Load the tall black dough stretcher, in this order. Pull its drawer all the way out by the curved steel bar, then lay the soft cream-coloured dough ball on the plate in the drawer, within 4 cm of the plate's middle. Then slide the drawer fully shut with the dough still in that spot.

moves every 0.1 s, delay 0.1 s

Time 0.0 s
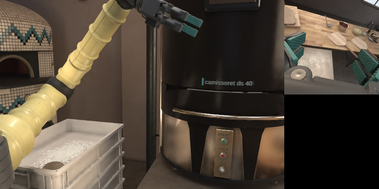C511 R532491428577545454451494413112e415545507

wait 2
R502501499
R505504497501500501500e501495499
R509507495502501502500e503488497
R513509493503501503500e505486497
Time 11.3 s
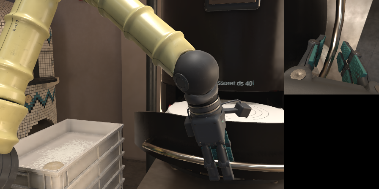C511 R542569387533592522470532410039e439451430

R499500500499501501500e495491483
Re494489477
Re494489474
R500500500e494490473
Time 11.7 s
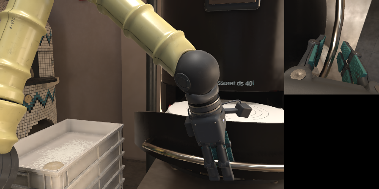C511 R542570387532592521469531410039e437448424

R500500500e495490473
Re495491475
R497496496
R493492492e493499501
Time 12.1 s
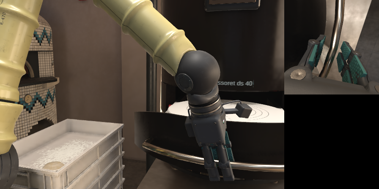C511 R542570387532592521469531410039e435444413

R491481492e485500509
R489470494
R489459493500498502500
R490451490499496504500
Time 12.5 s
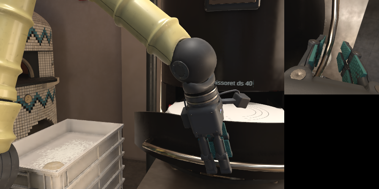C511 R539562384532592521469531410039e428444415

R493450492498494507500e485500506
R494451498498491509500
R492457510497488508500
R489467524496485507500
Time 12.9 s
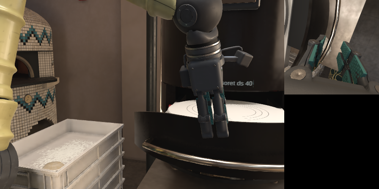C511 R535538381520596521476526406039e419444418

R485478538495483505500
R484487546495483503500
R484495550496483502500
R484501552497484501500e479505514
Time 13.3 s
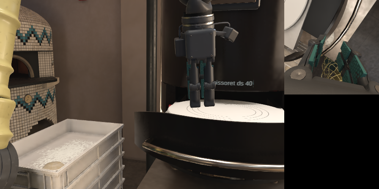C511 R529530396511598518496518402039e413445424

R484505552497485501500
R484508551497485500500
R485510551497486499500e481505508
R485512551497486499500e484497489
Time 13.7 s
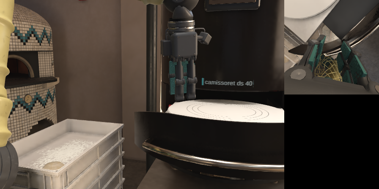C511 R522531418506599514519512403039e404448432

R485512550498486500500e488493481
R485512549498487500500e493494484
R486513551498487499500e496496491
R485513552498487499500e499497493
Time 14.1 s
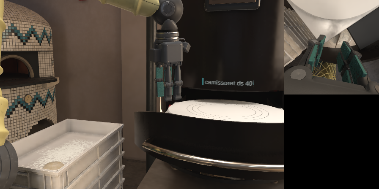C511 R516537440505599509538507408039e398447427

R485513551498487500500e501500500
R485512550498487500500e501504508
R485513550498486500500e503503507
R484514551498486500500e504503509
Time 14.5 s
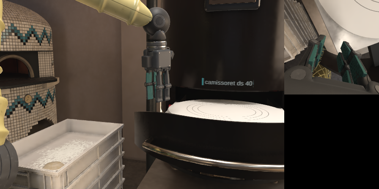C511 R510543462504600505556502417039e397448429

R482515549498486500500e503504512
R480515548499485500500e505503507
R476516546499484501500e505503506
R474517543499484501500e502504509
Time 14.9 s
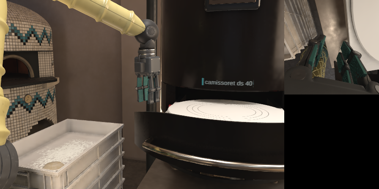C511 R502549484503600502573499431039e398450433

R470519540500483501500e499504508
R466520538500482501500e504500501
R463521532501482502500e504499498
R462521527502482502500e499499499
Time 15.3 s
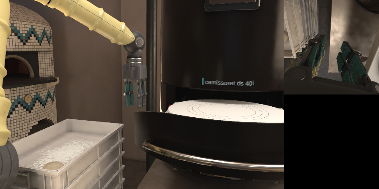C511 R489557502502600500588498452039e398451437

R458521523502482502500e496499497
R455521519502482502500e496498495
R454522512503482502500e495497492
R453523508503482502500e496495490
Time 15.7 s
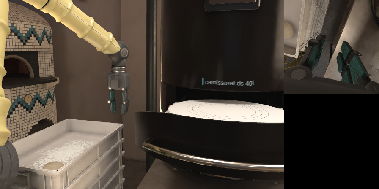C511 R468568513499600502598502481039e396451435

R452523504504482502500e497494488
R451522500504483502500e496494486
R450521496504484501500e490496487
R451521493505484501500e492495486
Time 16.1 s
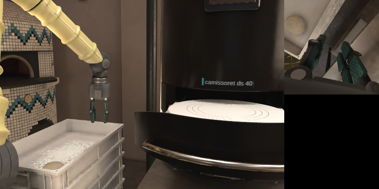C511 R450577514496600506600504505039e394449432

R451520491505484501500e499494484
R452521489505485502500e503493485
R453521489505485502500e506494486
R452520489505485501500e508494489
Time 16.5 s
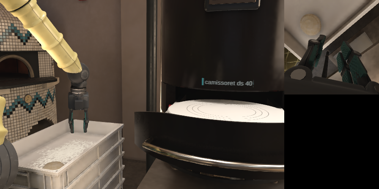C511 R428587510493599512596503529039e390447426

R456518490504487500500e509495492
R462515491504489500500e510497495
R473512493503492501500e509498497
R484507496502494501500e507499499
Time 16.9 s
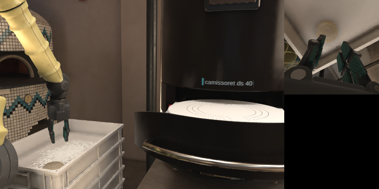C511 R409595506491598516588500548039e392446423

R492503498
hold
hold
R500500500
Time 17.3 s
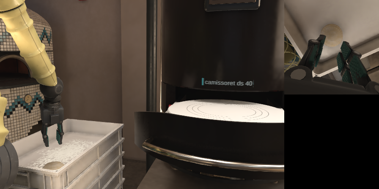C511 R404597505490598518585500552039e394446422

hold
hold
R500505501500500500540
R499512502500500500540
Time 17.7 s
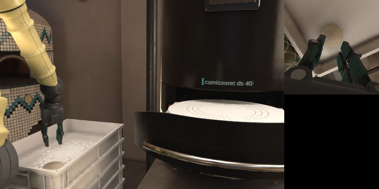C511 R404597505489598518585500552039e394446422

R499522503500500500540
R499532504500500500540
R498542506500500500528
R498547507
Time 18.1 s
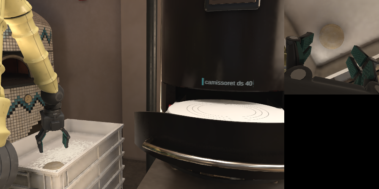C511 R404606506489598517585500552096e398449432

R498544507
R498537506
R497529504
R497523503
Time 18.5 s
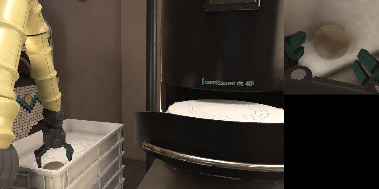C511 R403625509489598517585501552112e408459450

R497519503
R498517503
R499513502
R499508501
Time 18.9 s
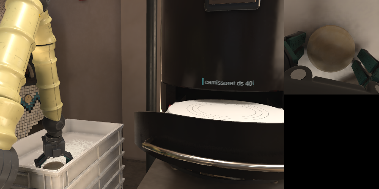C511 R402635511489598517585500552112e413466460

R499504500
hold
hold
R500497500500500500490
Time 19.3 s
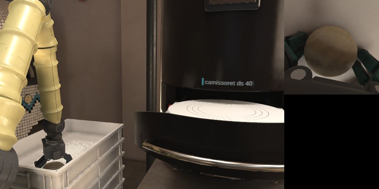C511 R402636511489598518585500552112e413466461

R500492500500500500490
R499493500500500500460
R499497500500500500462
hold
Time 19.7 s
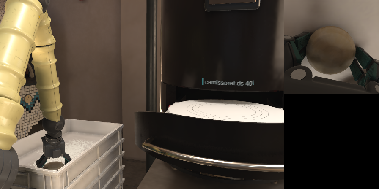C511 R402634511489598517585500552092e411465459

hold
hold
hold
R500499501501500501493
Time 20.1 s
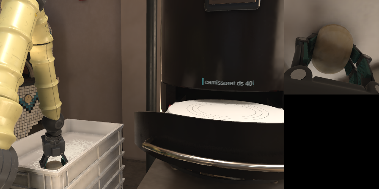C511 R401633511490598517585500552070e409464458

R500492501501500501504
R500481500e495487483
R500468499e484481473
R501456500e475476463
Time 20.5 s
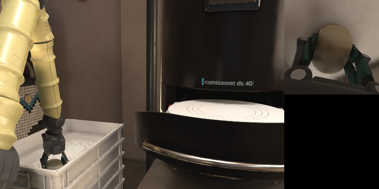C511 R402629511489598518585501552067e409462454

R505450502500502499500e471476458
R514450504501504499500e474479459
R524453507501506499500e480484465
R534461510502509500500e489490476
